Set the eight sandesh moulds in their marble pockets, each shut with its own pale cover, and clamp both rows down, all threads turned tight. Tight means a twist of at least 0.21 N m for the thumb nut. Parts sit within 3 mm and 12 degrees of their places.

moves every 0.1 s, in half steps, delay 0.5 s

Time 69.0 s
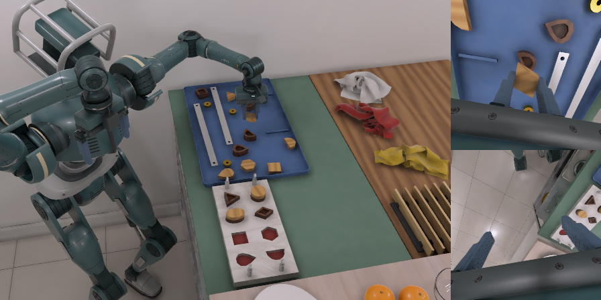C543 R433706463500600500561500579110e365671438 L528787589501600501402501482034e475738642

L510500380500464500500
L511500381499464498500
L511500381499464498500
L511500381499464498500
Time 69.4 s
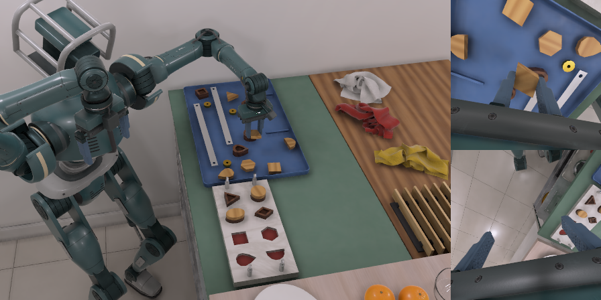C543 R433706463499600500561500579110e365672438 L530787564501600501410501457034e492729628

L510500380500464500500
L510504380500464500500
L508510381499464498500
L509522392499468498500
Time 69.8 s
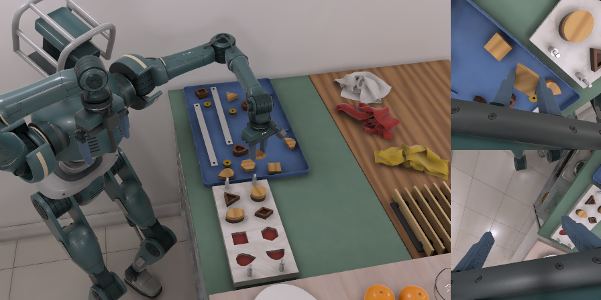C543 R433706463499600500561500579110e365672438 L532787538501600501425501434034e505724606

L509534407499470498500e498510405
L507542432499478498500
L505540465499488498500
L504530488
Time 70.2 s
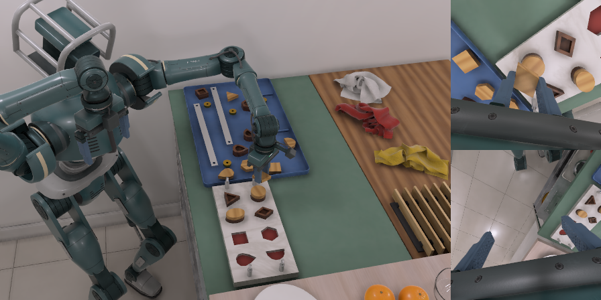C543 R433706463499600500561500579110e365672438 L534789512500600502445501416034e510723581

L502514499
hold
L500500500500498500500
hold
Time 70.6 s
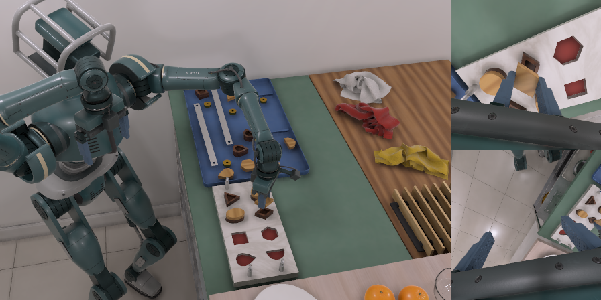C543 R433706463499600500561500579110e365672438 L536797497500600501459501409034e510726565

hold
L501502502500502500500
L503504501
L503508501
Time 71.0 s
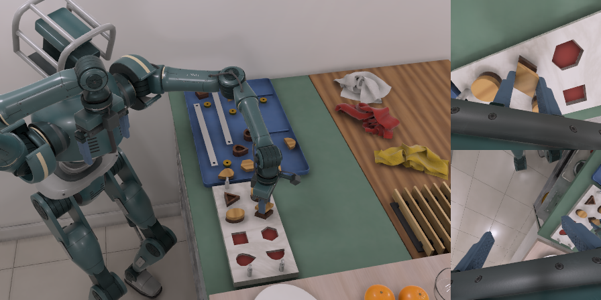C543 R433706463499600500561500579110e365672438 L536798496501600501460501408034e510727564

L502510499
L500512500
L500512500
L500510500
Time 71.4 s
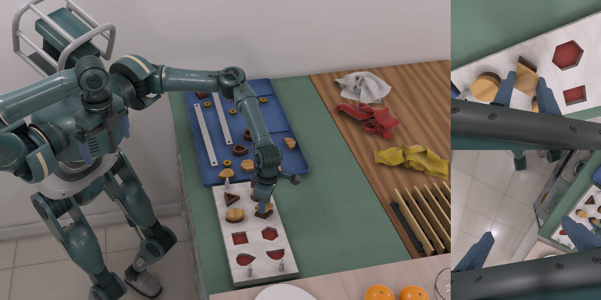C543 R433706463499600500561500579110e365672438 L536799496501600501460501408034e510727564

L500510500
L500508500
hold
hold
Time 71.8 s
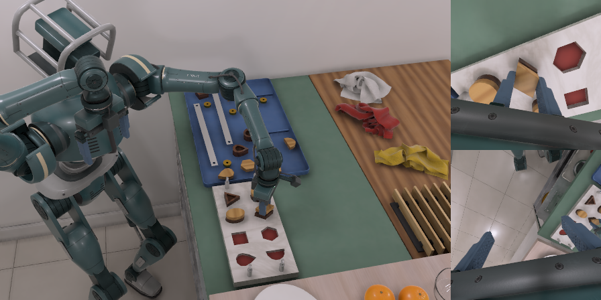C543 R433706463499600500561500579110e365672438 L536801496501600501460501408034e510729564

hold
L500502500500500500514
hold
L500500500
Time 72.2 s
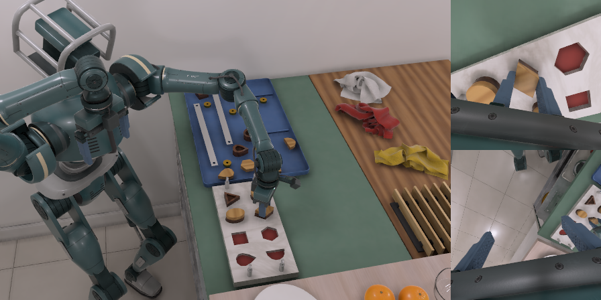C543 R433706463499600500561500579110e365672438 L536803496501600501460501408034e510729564

hold
L500480500
L500446500
L500420500
L498414501
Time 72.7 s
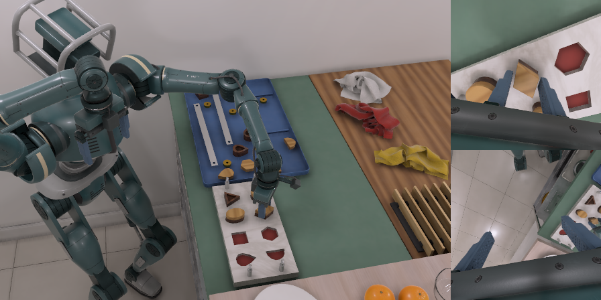C543 R433706463499600500561500579110e365672438 L536803496501600501460501408048e510730564

L498434501
L500468500
hold
hold
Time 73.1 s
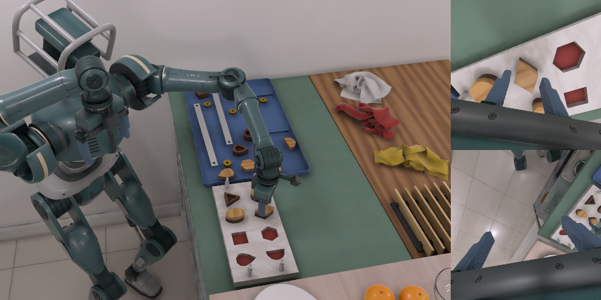C543 R433706463499600500561500579110e365672438 L536795496501600501460501408048e510725565

L500500500
hold
B501498501
B506493505
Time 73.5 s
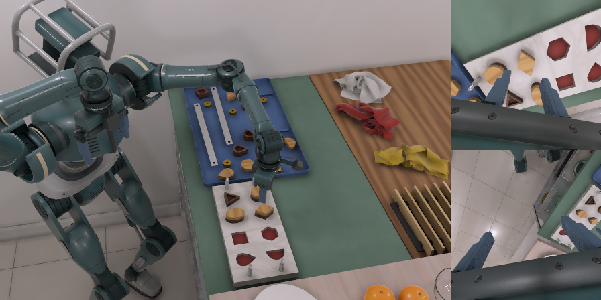C543 R433706463499600500561500579110e365672438 L536784497501600501460501408048e509721566

B513487510
B521480515
B527474520
B531470523
B533468524
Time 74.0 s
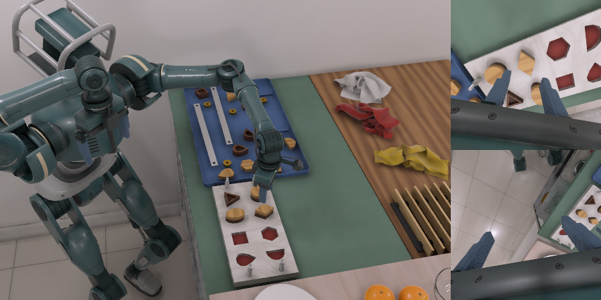C543 R433706462500600500560500580110e365672437 L536784496501600501460501408048e509721565

B534467525
B533468525
B531470523
B527474520
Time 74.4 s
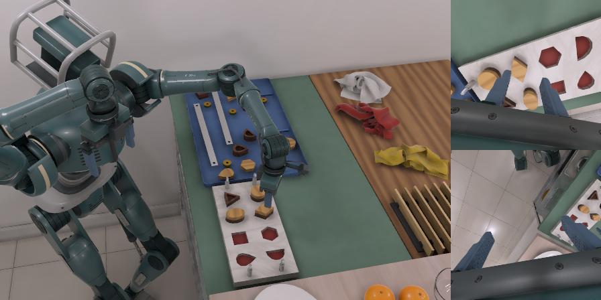C543 R440706450499600500556500583110e374672421 L541784489501600501466501406048e510721557

B521479516
B515485512
B508492506
hold
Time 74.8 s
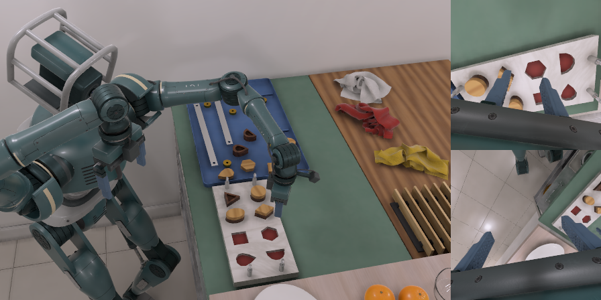C543 R450706434499600500549500587110e386672400 L547784481500600501473501404048e511721546

hold
hold
hold
hold
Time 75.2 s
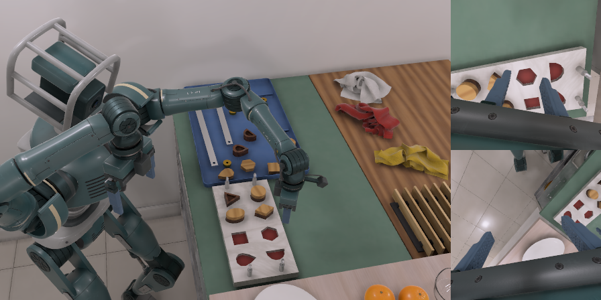C543 R455706426499600501546500589110e392672390 L551784477500600501476501403048e513721541

hold
hold
E504509
E515532
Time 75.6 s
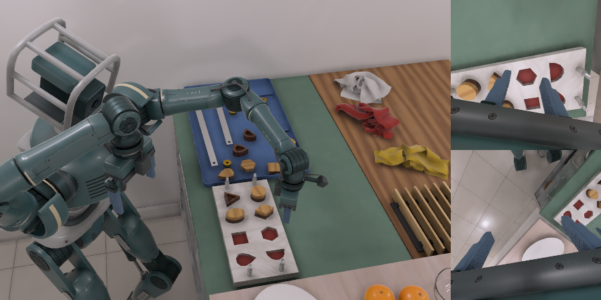C543 R455706427499600500546500589110e392672391 L551784477500600501476501403048e513721541

E528561
E538581
E538581
E528558
hold
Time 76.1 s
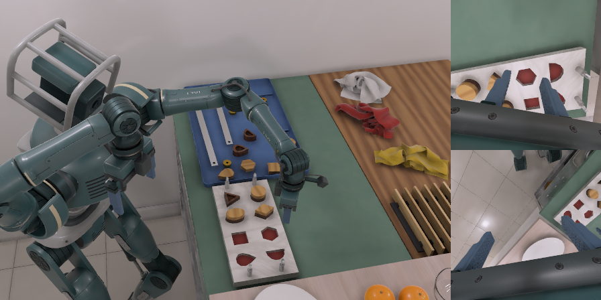C543 R455706427499600500546500589110e392672391 L551784477500600501476501403048e513721541

hold
hold
hold
hold
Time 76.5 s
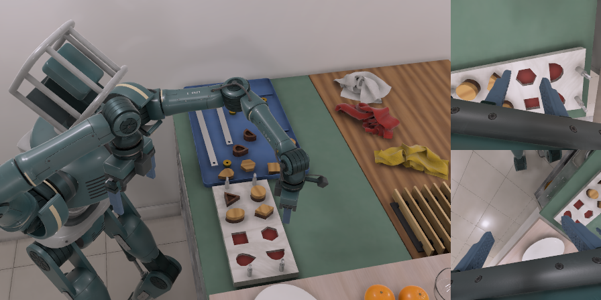C543 R455706427499600500546500589110e392672391 L551784477500600501476501403048e513721541

hold
L494500524500500500513
L488500554
L482500587
L477500609500502500500
L473500620500504500500
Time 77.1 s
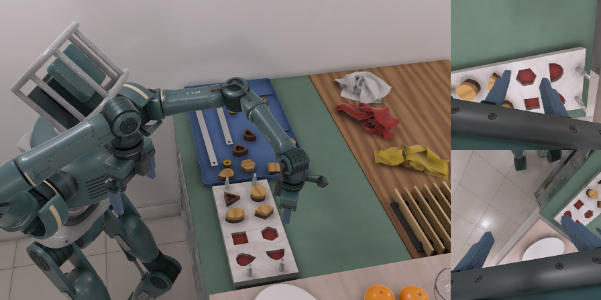C543 R455706427499600500546500589110e392672391 L551784477500600501476501403048e513721541

L472500622500504500500
L472500624500504502500
L473500626500504502500
L473500626500504502500
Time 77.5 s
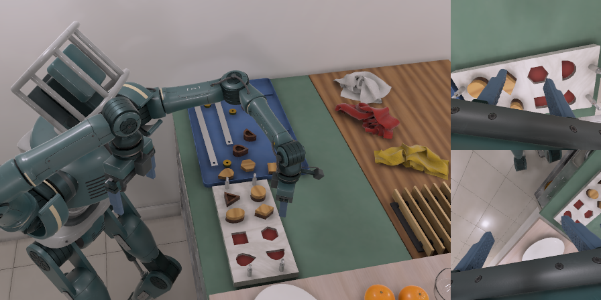C543 R455706427499600500546500589110e392672391 L547784494501600501476501403061e510721559

L471500626502506501500
L472500624
L473500626500504500500
L472500624500504500500
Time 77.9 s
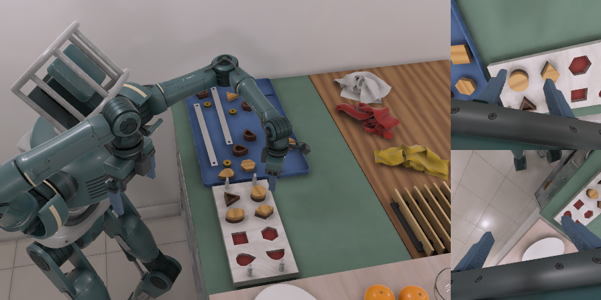C543 R455706427499600500546500589110e392672391 L542784517501600500473500404061e499724583

L472500624500504500500
L472500622500504502500
L472500624500504502500e420538534
L472500624502504500500e428542524
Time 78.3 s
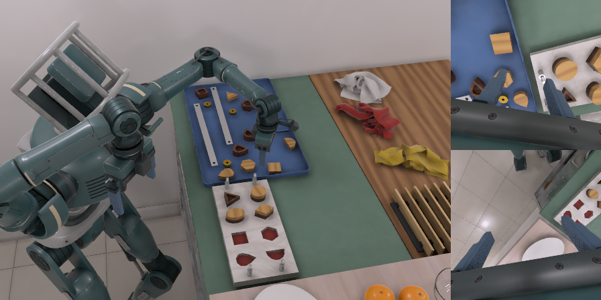C543 R455706427499600500546500589110e392672391 L535784544501600501470501405061e482731601

L472500622500504500500
L472502622500504502500
L471502626500504502500e443508512
L474500624502506500500e453498509
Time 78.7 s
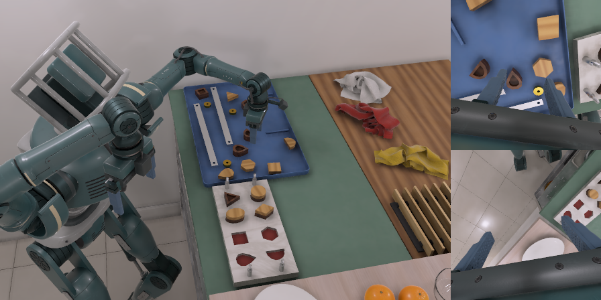C543 R455706427499600500546500589110e392672391 L529784571500600500467500406061e464738611

L472502624e461490507
L474504624500504500500e470484505
L475506625500504500500
L474514622502504500500
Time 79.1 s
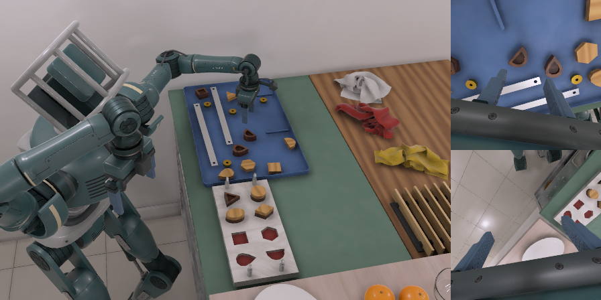C543 R455706427499600500546500589110e392672390 L522784601500600499464499407061e450744614

L475526619502504500500
L480538604502504500500e510504498
L483548584502504500500
L492548551
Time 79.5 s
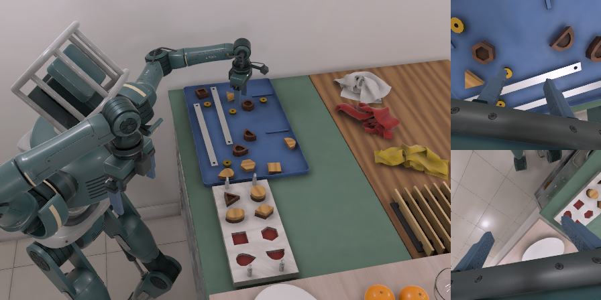C543 R455706427499600500546500589110e392672391 L517785625500600499461499408061e443741616

L499542523
L502526508
hold
hold
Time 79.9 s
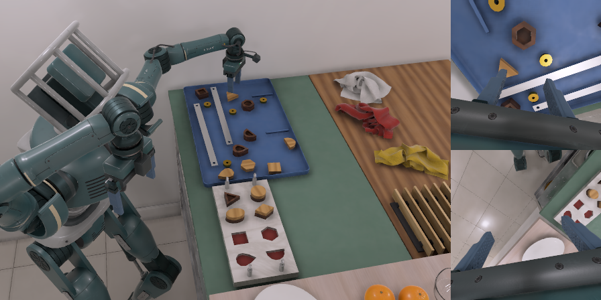C543 R455706427499600500546500589110e392672391 L511791649500600500458499409061e445741615

hold
L493508504
L488520509
L491528506498498500500
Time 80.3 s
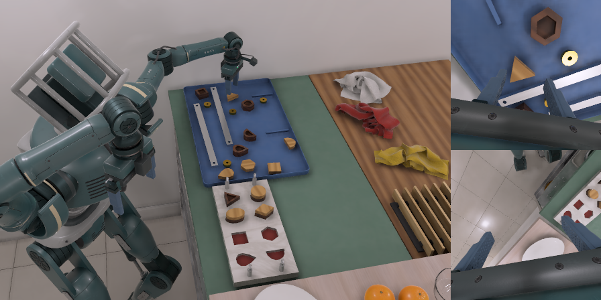C543 R455706427499600500546500589110e392672391 L510798654499600500457500409061e446742615

L497530503
L500532500500500500500
L500534500
L500528500e501514498
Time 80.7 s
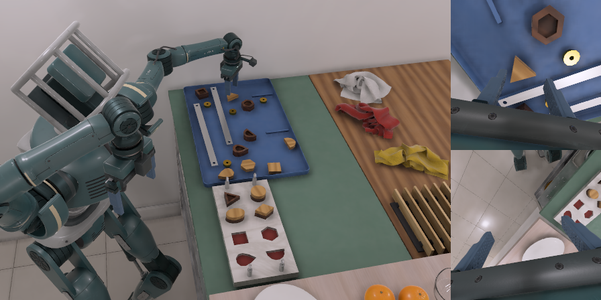C543 R455706427499600500546500589110e392672391 L509800655500600500457500409061e445742615

L500522500
hold
hold
L500500500
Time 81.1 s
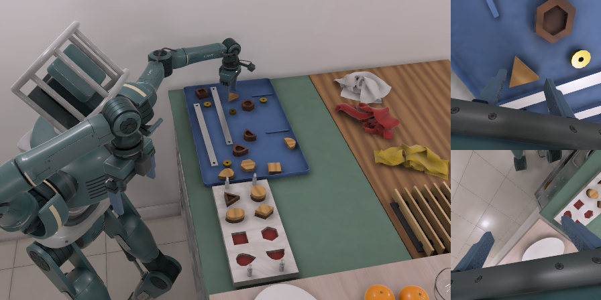C543 R455706427499600500546500589110e392672391 L508807655499600500458499409061e446743615

hold
L500500500500500500476
hold
hold
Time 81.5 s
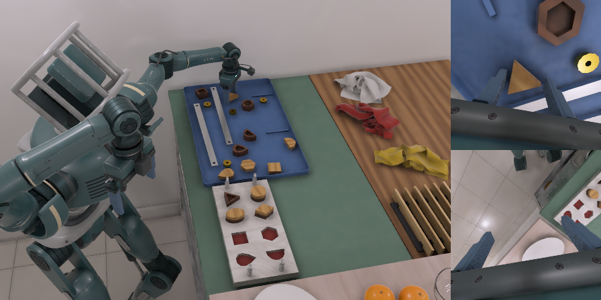C543 R455706427499600500546500589110e392672391 L508810655499600500458499409061e447745615

hold
L500496500
L500476498
L500452492
L501428471
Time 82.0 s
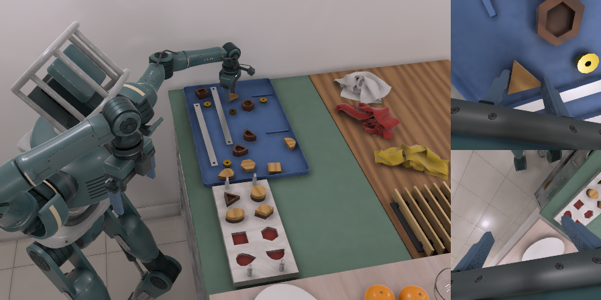C543 R455706427499600500546500589110e392672391 L508810655499600500458499409047e447745615

L502416448e472490505
L502424421
L503444401498498500500
L504468388e475506500
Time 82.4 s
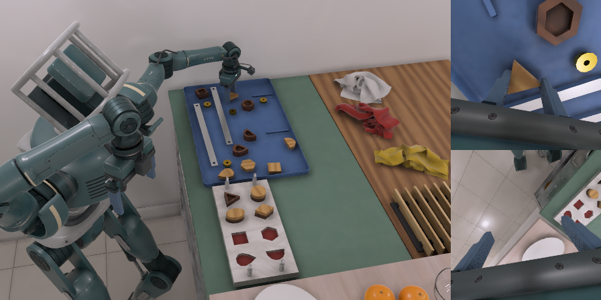C543 R455706427499600500546500589110e392672391 L508805655499600500458500409047e445743615

L504484382499498502500e485506499
L503494378e494504499
L503500378498496500500e502504500
L503502376e512504499
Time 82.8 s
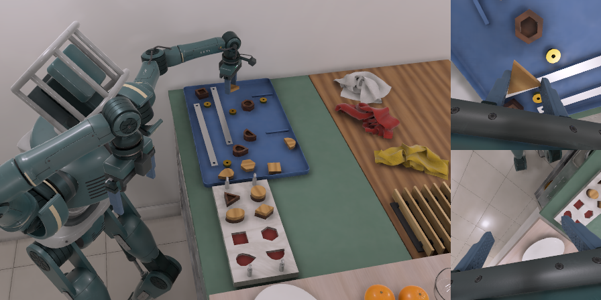C543 R455706427499600500546500589110e392672391 L509791642500600500458500409047e438741616

L503502378498498500500e520502499
L503500376500498500500e533502498
L503500376
L502502380498498500500
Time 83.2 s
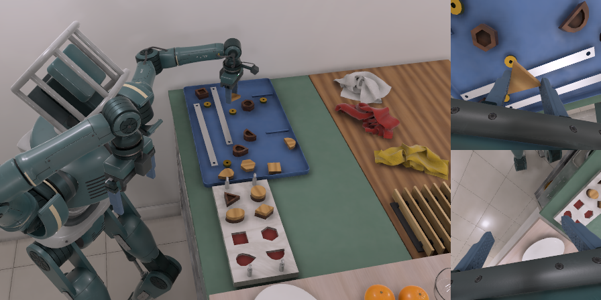C543 R455706427499600500546500589110e392672391 L510787617500600501460500409047e436743616

L502502380498498500500
L501500378498498500500
L501500376500498500500
L501500376500498500500
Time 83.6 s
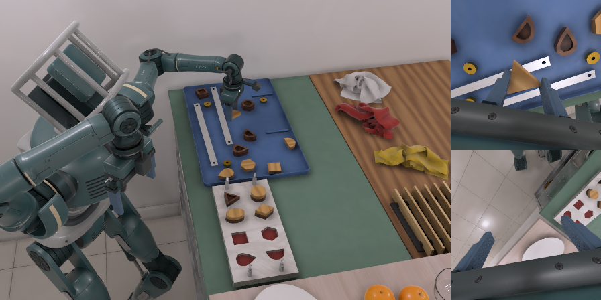C543 R455706427499600500546500589110e392672391 L510787590500600501462501408047e442742616

L499500379498498500500
L500500381498498500500
L497500379500498500500
L492502381500498500500e599472426
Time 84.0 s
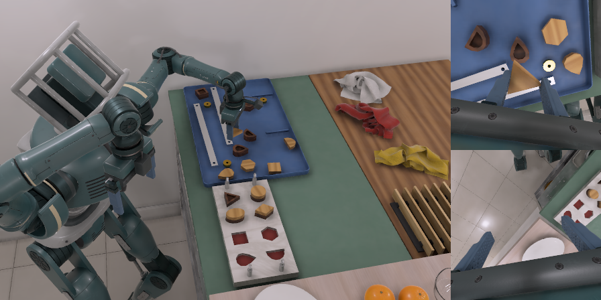C543 R455706427499600500546500589110e392672391 L511787565500600501463501407047e458738613

L488506383e592470420
L488520398498496499500e576478422
L486534415
L492540449500498500500
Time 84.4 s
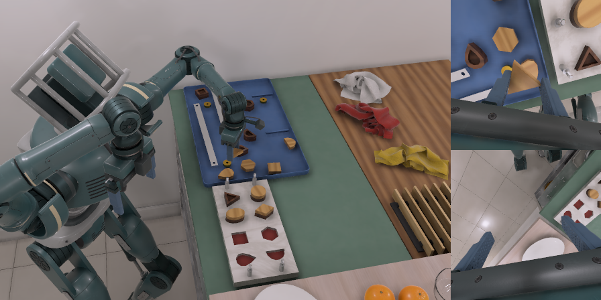C543 R455706427499600500546500589110e392672391 L511787538500600501464501407047e480732603

L497536478
L499522494
L500508500
hold
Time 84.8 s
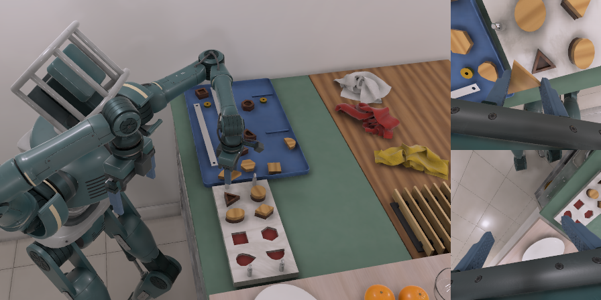C543 R455706426499600500546500589110e392672391 L508792513500600501466501406047e497728586

hold
hold
hold
hold
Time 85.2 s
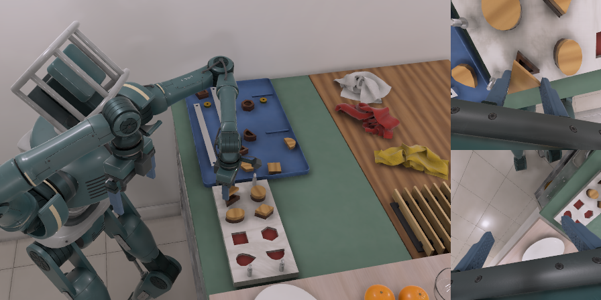C543 R455706427499600500546500589110e392672391 L507797510500600501466501406047e500729583

L502500501
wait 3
L501500498
L503502495
L505506495
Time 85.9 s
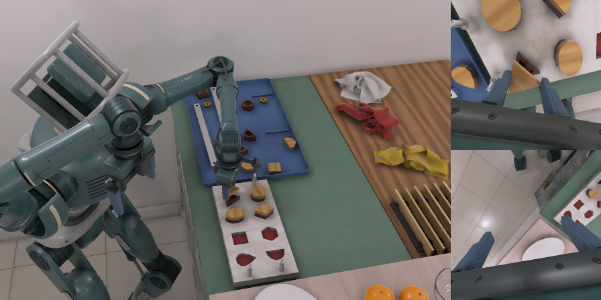C543 R455706427499600500546500589110e392672391 L508797510500600501466501406047e500729583

L503508497
L500510500
L500510500
L500510500
L500510500
L500510500
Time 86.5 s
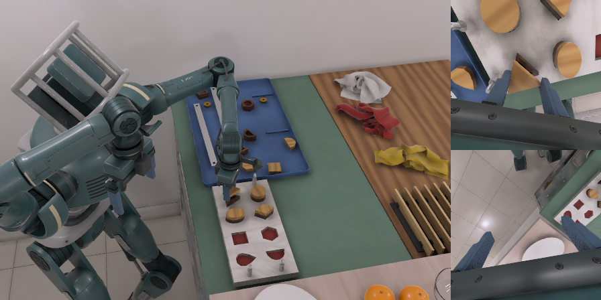C543 R455706427499600500546500589110e392672391 L508798509500600501466501406047e500730582

L500510498
L500510500
L500510500
L500508500
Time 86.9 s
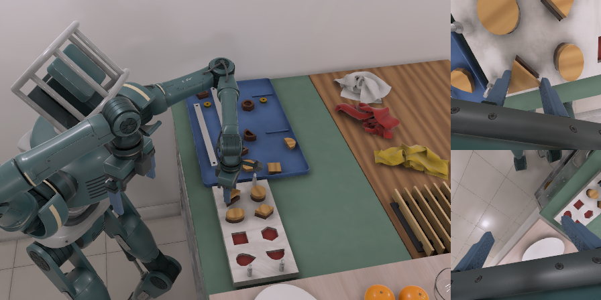C543 R455706427499600500546500589110e392672391 L508800509500600501466501406047e501730582

hold
hold
L500502502500500500510
hold
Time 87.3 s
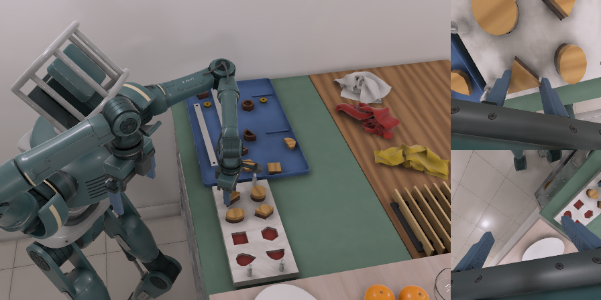C543 R455706427499600500546500589110e392672391 L508802509500600501466501406047e501731581

L500500500
hold
L500496500
L500476502
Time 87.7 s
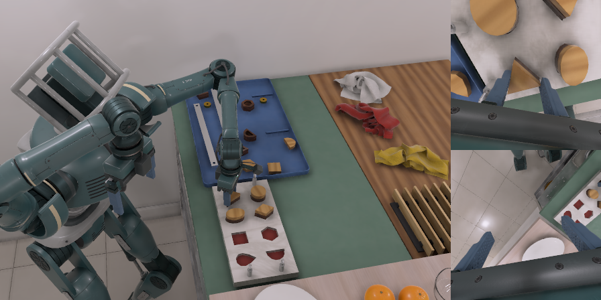C543 R455706427499600500546500589110e392672391 L508802509500600501466501406048e501731581

L500454510
L503440536
L508438566500502500500
L512458592500504500500
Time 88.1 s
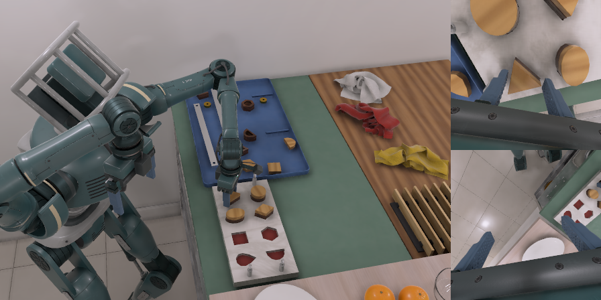C543 R455706427499600500546500589110e392672391 L508802509500600501466501406057e501731581

L514484608500504502500
L513498614500506502500
L514502616500506500500
L514504616500504500500
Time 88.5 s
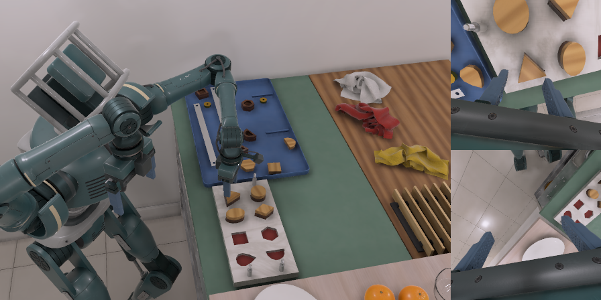C543 R455706426499600500546500589110e392672391 L509791517501600500466501406057e494729590

L514508616500504500500e411528540
L513516612500506500500e423528529
L513528606e431520523
L511544588502504500500e450510514
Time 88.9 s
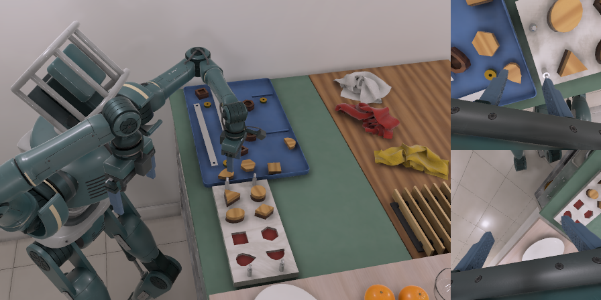C543 R455706427499600500546500589110e392672391 L512789544500600500462500408057e475733606

L508556568502504500500
L506552540
L502542518
L501524504
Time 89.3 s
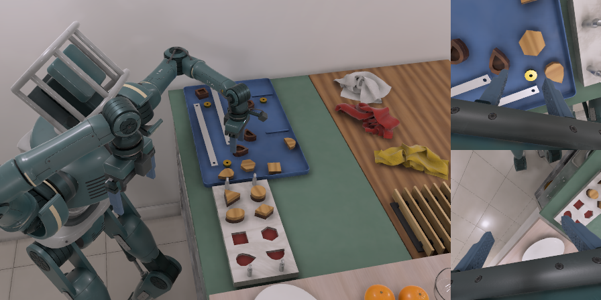C543 R455706427499600500546500589110e392672391 L515792565500600499459499409057e458739613

hold
hold
hold
hold
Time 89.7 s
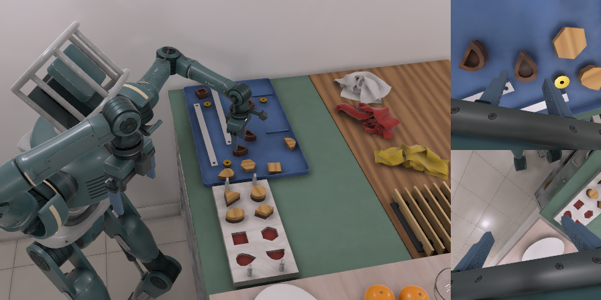C543 R455706427499600500546500589110e392672391 L516803575500600500458500409057e453739614

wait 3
L499508496
L497516495
L497520497
L500520498
L500516500
